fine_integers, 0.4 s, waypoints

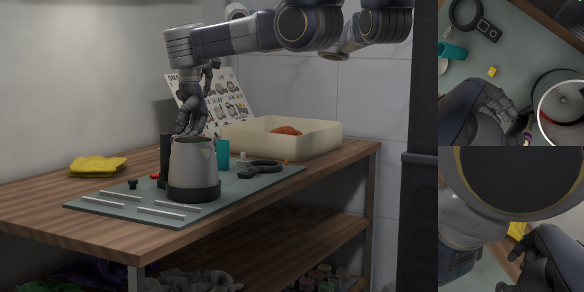R 589 -138 251, -1 1 -100, 92 39 0, 19, tips 15 23 125, 15 71 125, 6 44 74, -10 40 66, -21 39 59. L 547 -20 158, 13 60 -79, 16 77 62, 24, tips 15 -28 124, 21 -66 125, 4 -66 126, -12 -67 121, -28 -69 109. Base. Camera -445 1311 456, 54 -82 -20, -83 -55 -1
58932,-13794,25069,-17339,-26085,-56,1922,1524,2308,12470,1510,7102,12527,627,4358,7383,-971,4016,6599,-2131,3935,5933,54666,-1950,15814,3072,28852,9969,2358,1526,-2754,12414,2055,-6622,12506,444,-6603,12550,-1218,-6675,12146,-2778,-6880,10945,0,0,0

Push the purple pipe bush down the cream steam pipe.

58935,-13781,25067,-17340,-26089,-49,1932,1530,2311,12474,1501,7016,12520,663,4326,7348,-973,4020,6615,-2072,3901,5961,54725,-1536,14418,3070,28852,9967,2344,1538,-2738,12417,2056,-6586,12505,447,-6597,12553,-1215,-6681,12143,-2770,-6890,10943,-1,1,2
